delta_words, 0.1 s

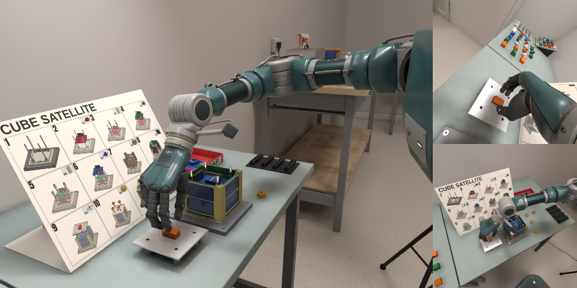R -92 353 607, 0 100 0, -48 0 -88, 29, tips 15 25 125, 24 69 126, 6 69 125, -10 40 66, -21 39 60. Base. Camera 420, 0 31 95, 100 1 0

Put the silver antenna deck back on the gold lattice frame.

R down 3t501500500i500500500m500500500r500500499l500500500 B500500500
